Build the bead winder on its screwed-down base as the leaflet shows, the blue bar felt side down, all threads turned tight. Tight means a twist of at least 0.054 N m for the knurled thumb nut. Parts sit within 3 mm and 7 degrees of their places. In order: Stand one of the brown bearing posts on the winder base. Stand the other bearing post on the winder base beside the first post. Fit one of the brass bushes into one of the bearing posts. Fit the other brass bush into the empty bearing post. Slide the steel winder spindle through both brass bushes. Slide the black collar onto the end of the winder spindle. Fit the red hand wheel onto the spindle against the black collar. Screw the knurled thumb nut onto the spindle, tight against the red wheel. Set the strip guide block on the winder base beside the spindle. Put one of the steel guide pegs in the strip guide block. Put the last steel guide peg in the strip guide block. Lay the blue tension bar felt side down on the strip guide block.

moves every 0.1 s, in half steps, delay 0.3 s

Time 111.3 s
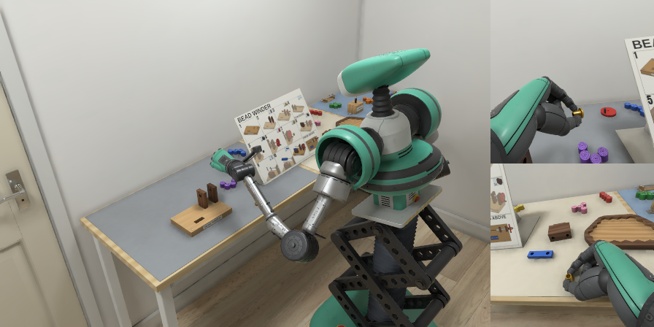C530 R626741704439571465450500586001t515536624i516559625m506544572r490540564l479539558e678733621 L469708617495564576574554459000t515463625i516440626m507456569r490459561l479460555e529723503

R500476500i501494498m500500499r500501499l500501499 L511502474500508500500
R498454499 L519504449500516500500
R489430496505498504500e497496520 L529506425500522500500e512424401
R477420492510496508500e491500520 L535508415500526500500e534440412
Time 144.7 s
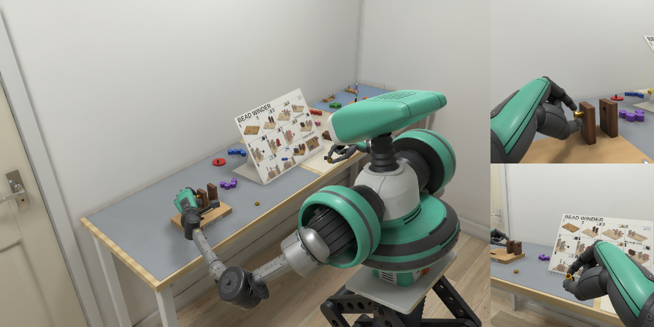C530 R572711613425564484442446561000t515536624i516559626m507544568r490541561l478540555e640738537 L443723581519553583555564447006t515469625i516439626m506457569r490458561l479460555e485712454

hold
hold
hold
L495498496
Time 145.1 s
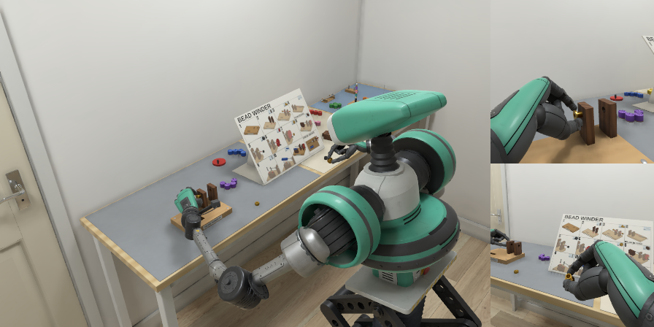C530 R572711613425564484442446561000t515536624i516559626m507544568r490541561l478540555e640738537 L443723581519553583555564447006t515469625i516439626m506457569r490458561l479460555e485712454

L492500493
L494500494
hold
hold
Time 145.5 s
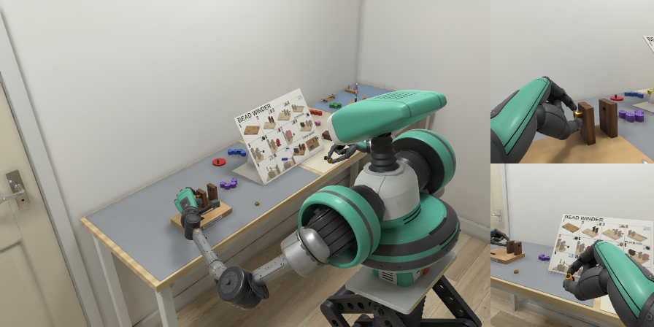C530 R573711613425564484442446561000t515536624i516559626m507544568r490541561l478540555e640738537 L443723580519553583555564447006t515469625i516439626m506457569r490458561l479460555e485712454

hold
hold
hold
hold
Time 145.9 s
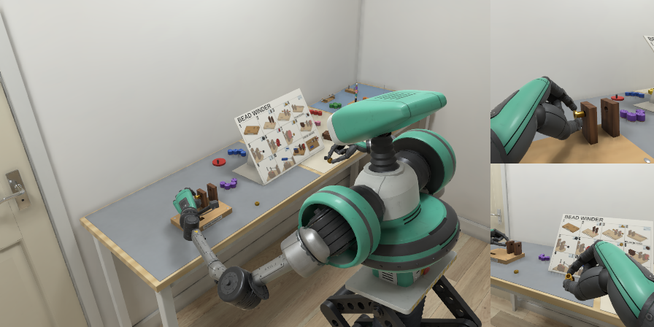C530 R573711613425564484442446561000t515536624i516559626m507544568r490541561l478540555e640738537 L442723580519553583555564447006t515469625i516439626m506457569r490458561l479460555e485712453

hold
L502498501
L504498501
L504498501
L504498501
hold
L502500501
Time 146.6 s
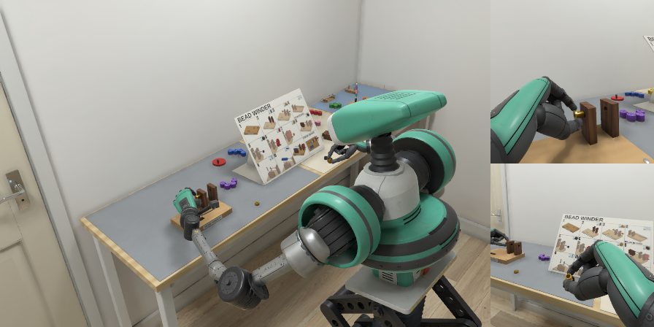C530 R572711613425564484442446561000t515536624i516559626m507544568r490541561l478540555e640738537 L442723580519553583555564447006t515469625i516439626m506457569r490458561l479460555e484712453

hold
L499502502
L499500502
hold
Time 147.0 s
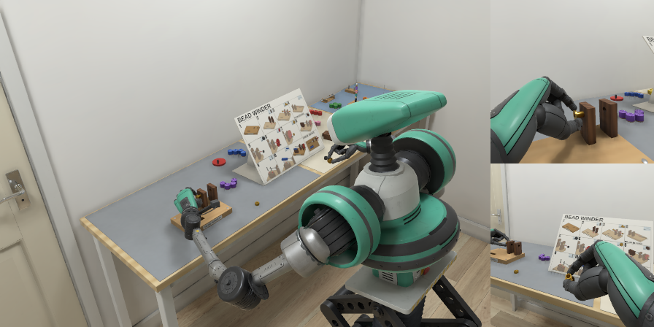C530 R572711613425564484442446561000t515536624i516559626m507544568r490541561l478540555e640738537 L443723580519553583555564447006t515469625i516439626m506457569r490458561l479460555e484712453

L502498501
L502498501
hold
hold
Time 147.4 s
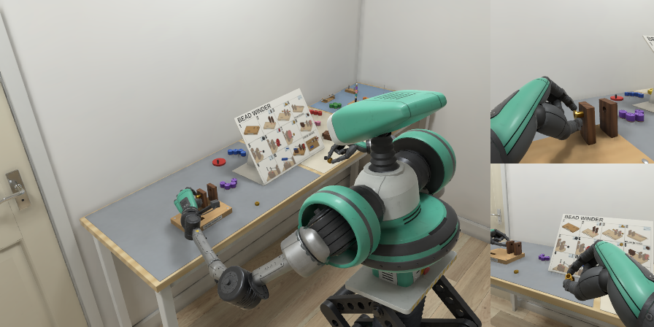C530 R572711613425564484442446561000t515536624i516559626m507544568r490541561l478540555e640738537 L443723581519553583555564447006t515469625i516439626m506457569r490458561l479460555e485712454

hold
L497498495
L494500492
L494500494
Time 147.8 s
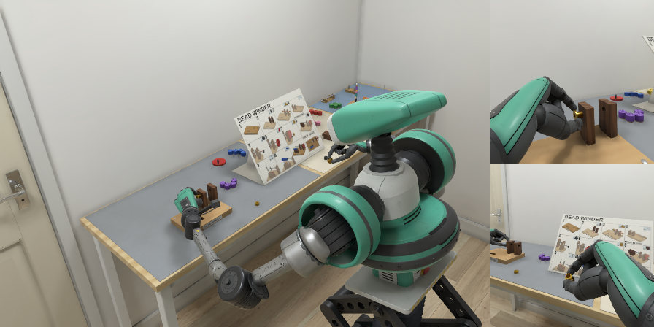C530 R572711613425564484442446561000t515536624i516559626m507544568r490541561l478540555e640738537 L443723581519553583555564447006t515469625i516439626m506457569r490458561l479460555e484712454

hold
hold
hold
hold
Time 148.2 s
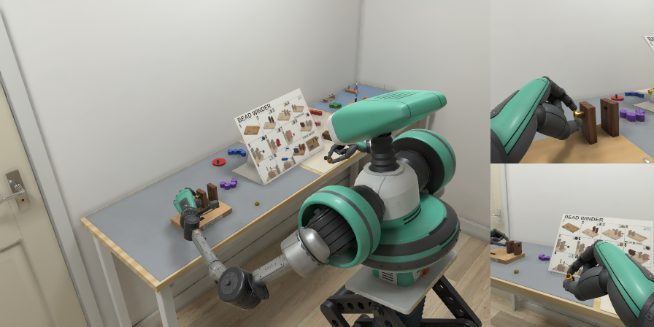C530 R572711613425564484442446561000t515536624i516559626m507544568r490541561l478540555e640738537 L442723580519553583555564447006t515469625i516439626m506457569r490458561l479460555e484712453

hold
hold
hold
L502498501499498502500
hold
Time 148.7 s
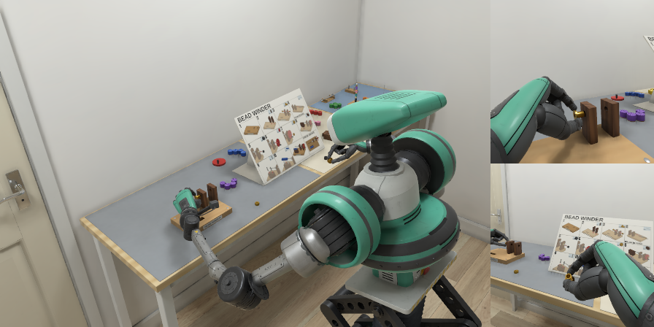C530 R572711613425564484442446561000t515536624i516559626m507544568r490541561l478540555e640738537 L442723580519553583555564447006t515469625i516439626m506457569r490458561l479460555e484712453

L504498501
L503500503
hold
L501500504
hold
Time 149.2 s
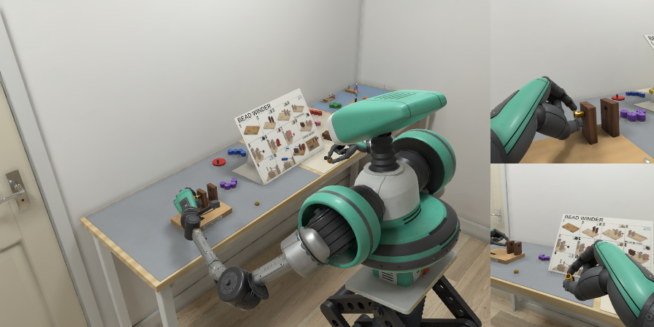C530 R573711613425564484442446561000t515536624i516559626m507544568r490541561l478540555e640738537 L443723580517553583555565447006t515469625i516439626m506457569r490458561l479460555e484712453

L502500501
L503498497
L503498497
hold
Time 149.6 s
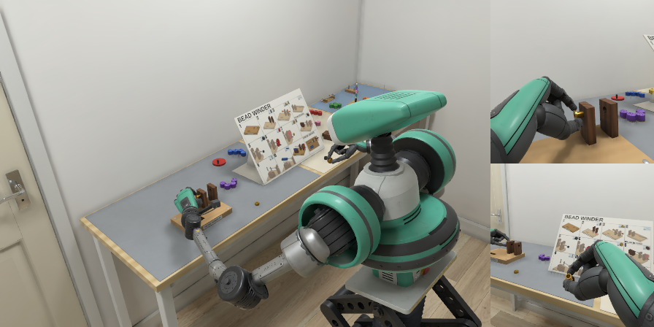C530 R572711613425564484442446561000t515536624i516559626m507544568r490541561l478540555e640738537 L443723581517553583555565447006t515469625i516439626m506457569r490458561l479460555e484712454

L501498503
hold
hold
L500500500
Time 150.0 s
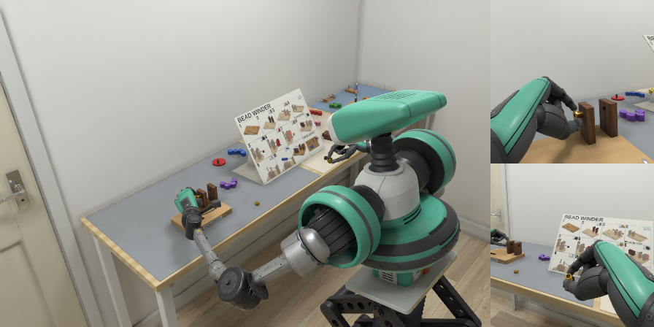C530 R572711613425564484442446561000t515536624i516559626m507544568r490541561l478540555e640738537 L443723580517553583555565447006t515469625i516439626m506457569r490458561l479460555e484712453

hold
hold
L499500497
L496500494
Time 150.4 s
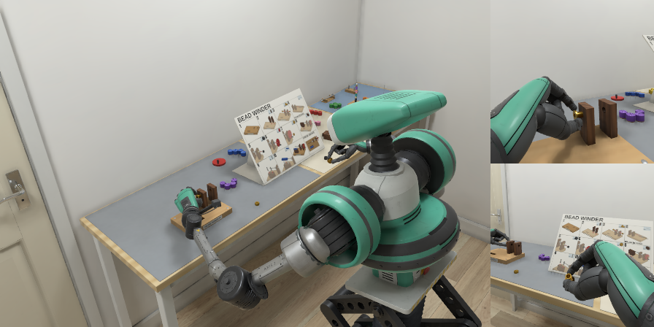C530 R572711613425564484442446561000t515536624i516559626m507544568r490541561l478540555e640738537 L443723581517553583555565447006t515469625i516439626m506457569r490458561l479460555e484712453

L494500494
L493498496499500497500
L496498499492500491500
L496496501484500484500
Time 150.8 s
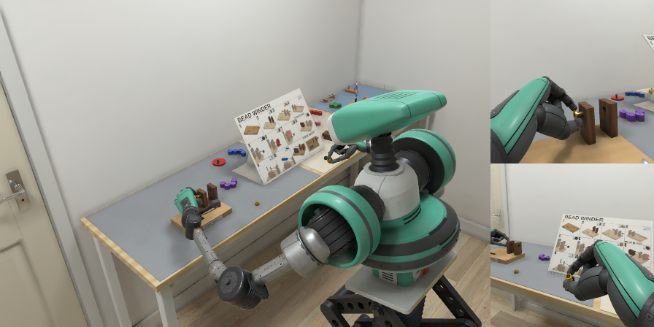C530 R573711613425564484442446561000t515536624i516559626m507544568r490541561l478540555e640738537 L443723580518553583555565447006t515469625i516439626m506457569r490458561l479460555e484712453

L495498503478502478500
L491498501475500475500e447398506
L491500501474500472500e458394513
L490500499474500472500e468400521
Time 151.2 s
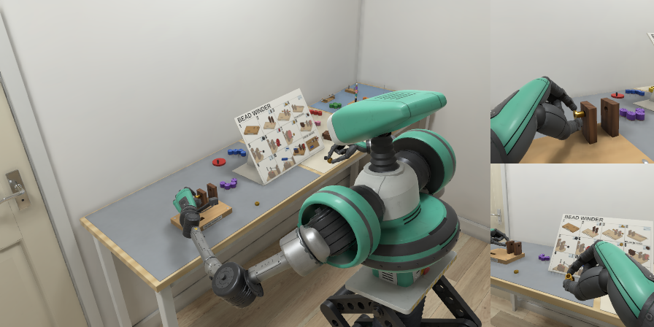C530 R572711613425564484442446561000t515536624i516559626m507544568r490541561l478540555e640738537 L442723580521556580559558444006t515469625i516439626m506457569r490458561l479460555e480706452

L491500501475500473500e479412531
L491500501475500475500e488420536
L493498502479500480500e495436534
L496498501486500487500
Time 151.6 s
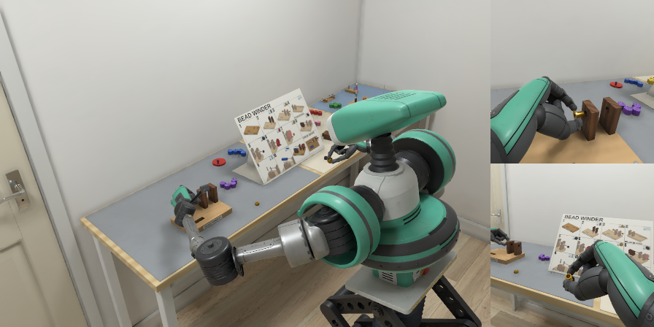C530 R572711613425564484442446561000t515536624i516559626m507544568r490541561l478540555e640738537 L442723581534564569567535435006t515469625i516439626m506457569r490458561l479460555e471686455

hold
hold
hold
hold
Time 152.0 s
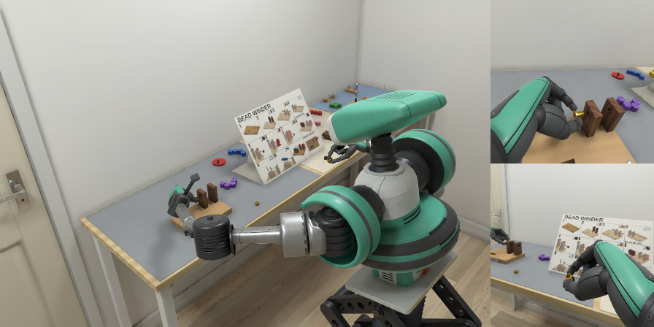C530 R573711613425564484442446561000t515536624i516559626m507544568r490541561l478540555e640738537 L441724581544567560571515431006t515469625i516439626m506457569r490458561l479460555e470674461

hold
L506496502497502501500
L510494501497502503500
L510494501497502503500
hold
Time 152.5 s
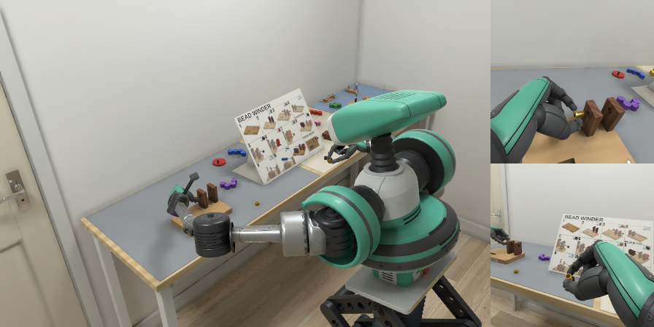C530 R572711613425564484442446561000t515536624i516559626m507544568r490541561l478540555e640738537 L441724581544567560571514431006t515469625i516439626m506457569r490458561l479460555e470673461

hold
hold
L501500503
L503502503
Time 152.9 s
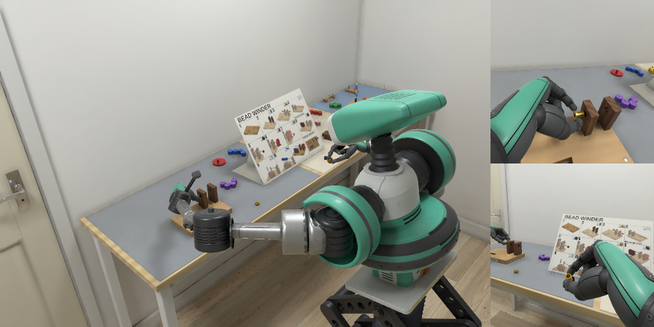C530 R573711613425564484442446561000t515536624i516559626m507544568r490541561l478540555e640738537 L443723581544569558570514430006t515469625i516439626m506457569r490458561l479460555e470670462

L505502504e500494506
L503500503e500492506
Le501492504
L502498501
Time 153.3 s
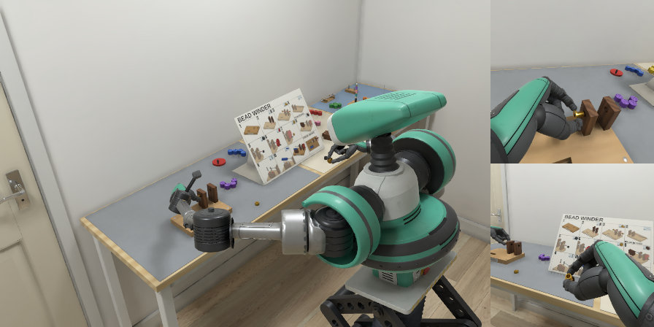C530 R573711613425564484442446561000t515536624i516559626m507544568r490541561l478540555e640738537 L443723582544569558570514430006t515469625i516439626m506457569r490458561l479460555e470670462

hold
Le499498502
Le501492504
L501500503
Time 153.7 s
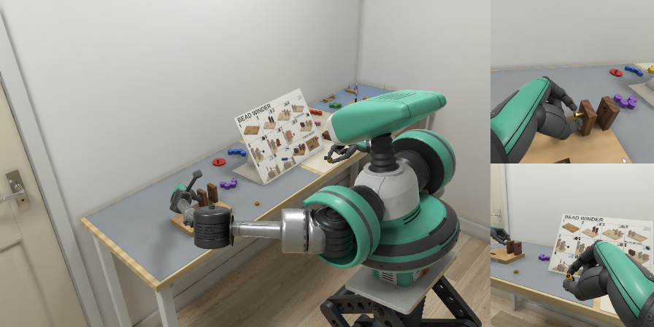C530 R572711613425564484442446561000t515536624i516559626m507544568r490541561l478540555e640738537 L444723582544569558570514430006t515469625i516439626m506457569r490458561l479460555e470669463

hold
L502500501
Le499494502
hold
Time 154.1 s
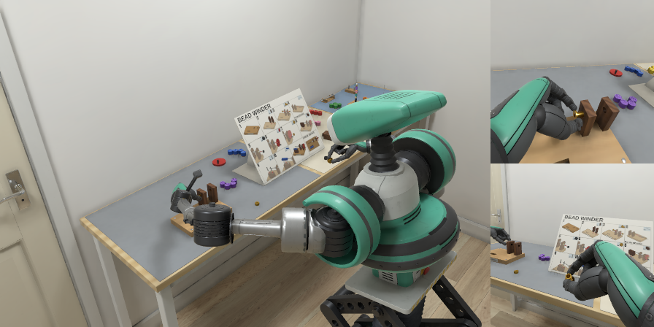C530 R573711613425564484442446561000t515536624i516559626m507544568r490541561l478540555e640738537 L444723582544569558570514430006t515469625i516439626m506457569r490458561l479460555e470667464

hold
hold
hold
L499500497
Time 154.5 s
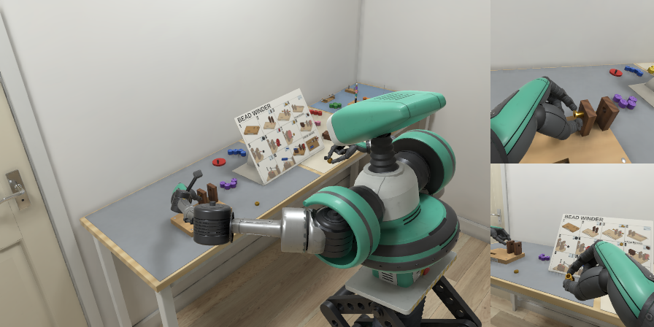C530 R572711613425564484441446561000t515536624i516559626m507544568r490541561l478540555e640738537 L444723582544569558570514430006t515469625i516439626m506457569r490458561l479460555e470667464

L495500496e500498500
L494500494e500494500
L496498494e499494502
L495498496494500492500e504484514
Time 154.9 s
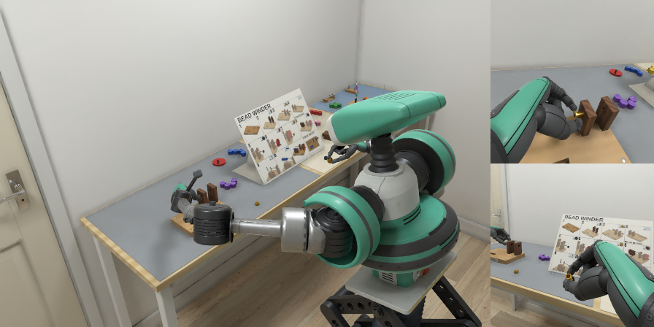C530 R573711613425564484442446561000t515536624i516559626m507544568r490541561l478540555e640738537 L444723582544569558570514430006t515469625i516439626m506457569r490458561l479460555e470667464

L494498500486500485500
L495496503479500480500
L497500503476500477500
L495500503473500474500
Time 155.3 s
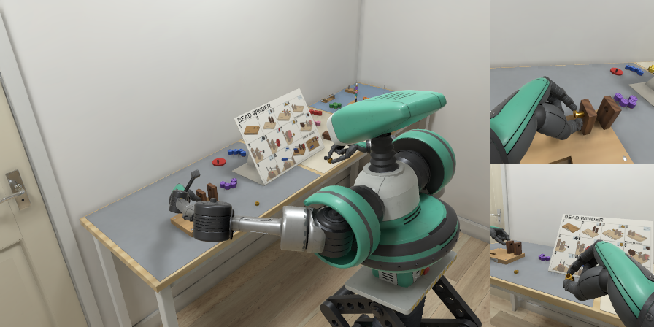C530 R572711613425564484442446561000t515536624i516559626m507544568r490541561l478540555e640738537 L443723581547568556570510429006t516469625i516439626m506457569r490458561l479460555e470665465

L493500502474500477500
L495492503486500485500
hold
L501500498498500499500
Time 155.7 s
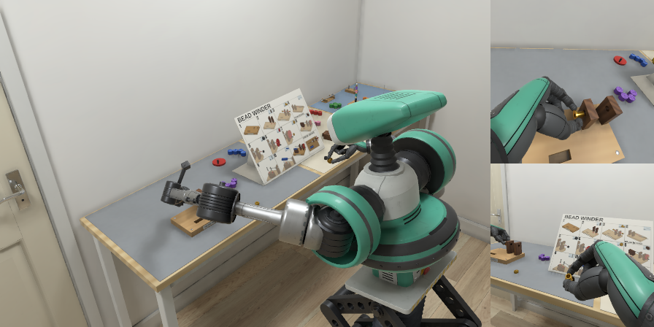C530 R572711613425564484442446561000t515536624i516559626m507544568r490541561l478540555e640738537 L442724581559568543569485429006t516469625i516439626m506457569r490458561l479460555e474660475

hold
hold
hold
L503502503500502500500
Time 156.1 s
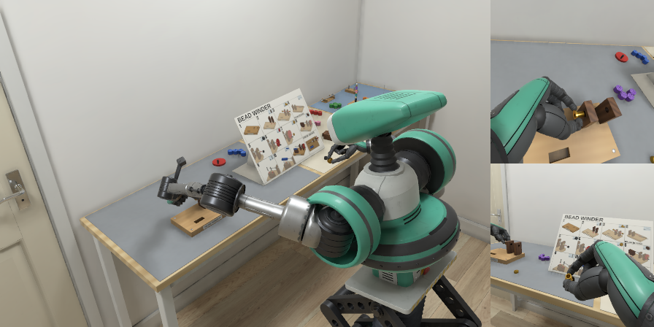C530 R572711612425564484441446561000t515536624i516559626m507544568r490541561l478540555e640738537 L442724581562567540568479430006t516469625i516439626m506457569r490458561l479460555e476657482

L507502504499502502500
L507502504499502502500
L505498504
hold
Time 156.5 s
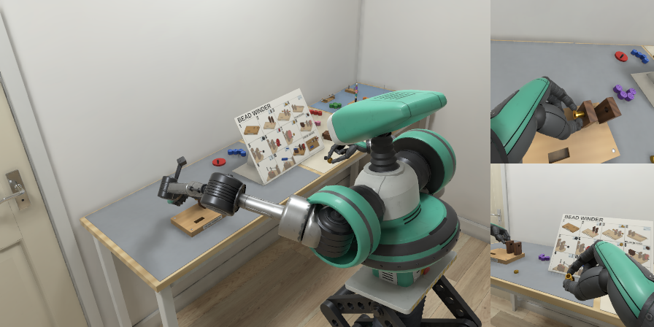C530 R573711613425564484442446561000t515536624i516559626m507544568r490541561l478540555e640738537 L442724582562567540568478430006t516469625i516439626m506457569r490458561l479460555e477658482

L501498503
L502500501
L502500501
L502500501
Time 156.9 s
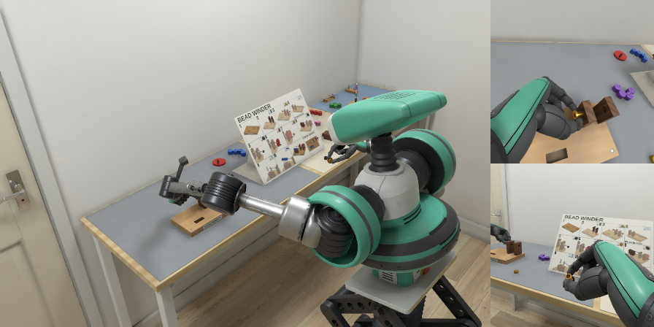C530 R573711613425564484442446561000t515536624i516559626m507544568r490541561l478540555e640738537 L443724582562568539568479429006t516469625i516439626m506457569r490458561l479460555e477657483

hold
L502500501
hold
hold
L502500501
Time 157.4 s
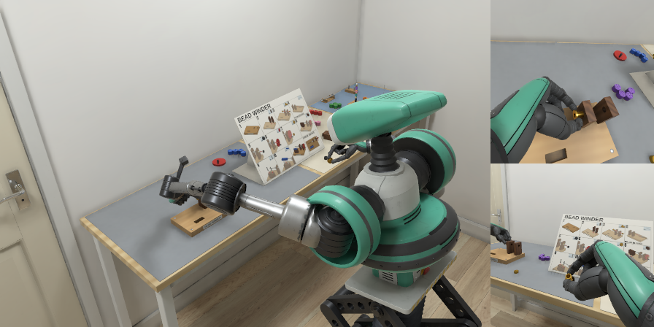C530 R572711613425564484442446561000t515536624i516559626m507544568r490541561l478540555e640738537 L444724583562568539568479429006t516469625i516439626m506457569r490458561l479460555e477657483

hold
hold
hold
L499500497
L497498497
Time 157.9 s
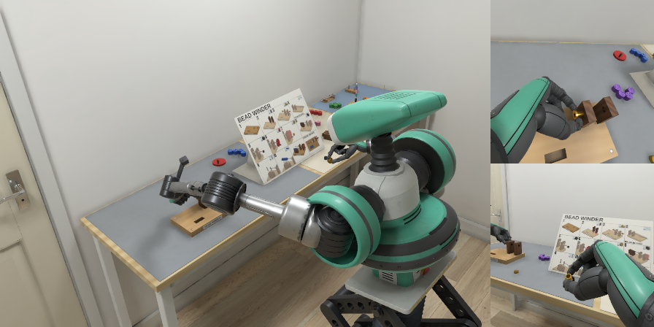C530 R572711613425564484442446561000t515536624i516559626m507544568r490541561l478540555e640738537 L444724583562568539568479429006t516469625i516439626m506457569r490458561l479460555e477657483

L496498494
L494498494
L495500496501500498500
hold
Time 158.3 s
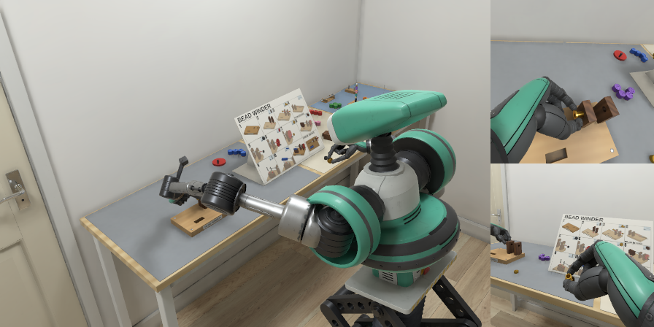C530 R572711613425564484442446561000t515536624i516559626m507544568r490541561l478540555e640738537 L443724582562568539568479429006t516469625i516439626m506457569r490458561l479460555e477657483

L498500499
hold
hold
hold
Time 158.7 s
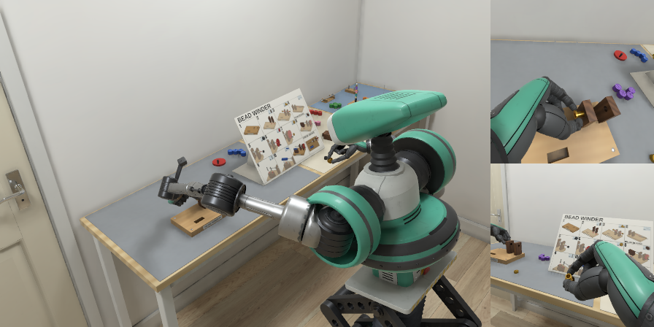C530 R573711613425564484442446561000t515536624i516559626m507544568r490541561l478540555e640738537 L443724582563567539567478429006t516469625i516439626m506457569r490458561l479460555e477658483

hold
L499498497
hold
Lt499495498i500504499
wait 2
L497500497
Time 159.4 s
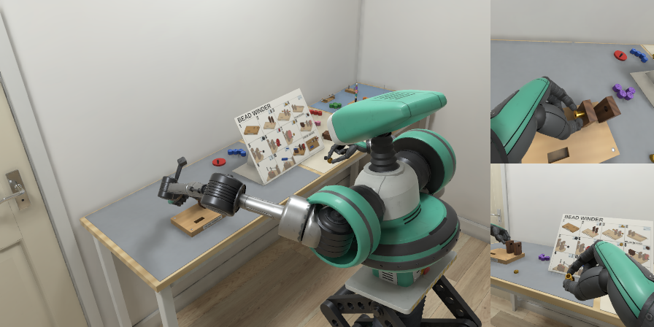C530 R573711613425564484442446561000t515536624i516559626m507544568r490541561l478540555e640738537 L443724582563567539567478429006t516469625i516439626m506457569r490458561l479460555e477658482

L496500494
L496500494506500508500
L501498496513500517500
L506498496520500523500
